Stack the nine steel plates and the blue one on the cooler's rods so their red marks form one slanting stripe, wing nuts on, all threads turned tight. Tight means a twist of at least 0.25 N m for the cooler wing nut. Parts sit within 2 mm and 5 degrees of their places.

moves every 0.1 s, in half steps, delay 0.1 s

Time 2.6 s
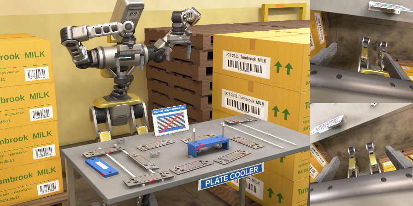C514 R468584736500600500408500462110e396541737 L529577779500600500408500462110e554524847

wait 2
L504498501500498500500
L511498502497494499500
L519496506497492499500
L527494510496490499500e501502523
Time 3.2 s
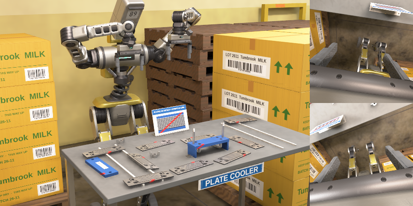C514 R468584736500600500408500462110e396541737 L532576779501600499409500458110e554525848

L534494512496486499500e500502530
L539492514494482500500e501508534
L544492517494480500500e504512537
L550494521494478500500e505514540
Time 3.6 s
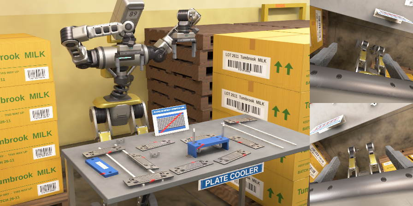C514 R468584736500600500408500462110e396541737 L540575782501600494415498447110e555526856

L553496526492476503500e505518545
L555498530493476504500e506522549
L555502532491474505500e506526549
L553506532491472505500e509532550
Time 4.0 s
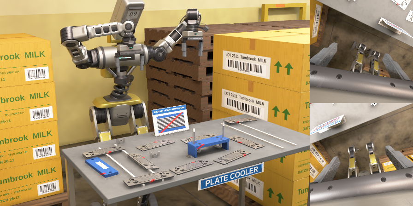C514 R468584736500600500408500462110e396541737 L552574789499599488427491432110e556531867

L552512535492474507500e510538547
L550518536492474509500e509544545
L548524534493474511500e510548541
L542530530494476513500e512552536
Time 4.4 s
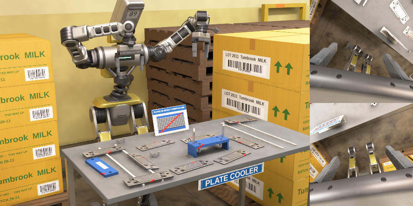C514 R468584736500600500408500462110e396541737 L563578797495598481443482420110e559541877

L536538526494480515500e514556529
L528544520495482516500e516560522
L521546512497484516500e518560515
L514548504499488515500e519560506
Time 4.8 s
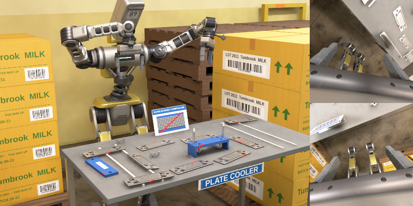C514 R468584737500600500408500462110e396541737 L570587801486596476458472414110e562555882

L507552496499492515500e520560497
L501552489501494515500e520558491
L493548481502496512500e521554482
L489546474503500509500e523550473
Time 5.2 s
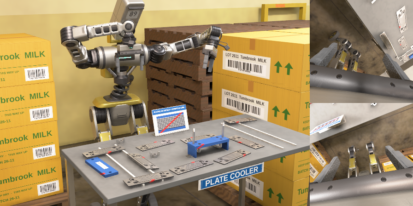C514 R468584737500600500408500462110e396541737 L570598799477594474466467412110e567567880

L486542471504504507500e521540469
L483538468506504506500e521532463
L480534467506504504500e520524459
L479528465506506500500e517520456
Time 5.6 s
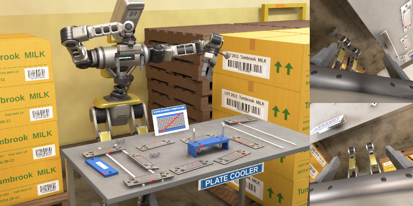C514 R468584736500600500408500462110e396541737 L566607792471593479465469412110e571575872

L479522465507508496500e516514454
Re500496500 L481518469508508493500e514504455
Re501498502 L484516472508508493500e510496456
L486510471509508489500e510490454
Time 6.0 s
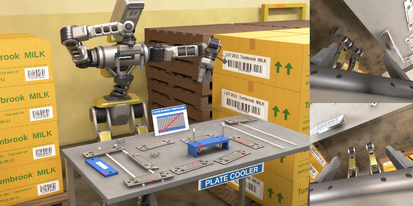C514 R468584737500600500408500462110e396540737 L562611785474596486458476412110e574576862

Re500504500 L491506474508506487500e508484457
L493506479508506487500e505484465
L498500482508504487500e503484467
L499500485506502487500e501478472
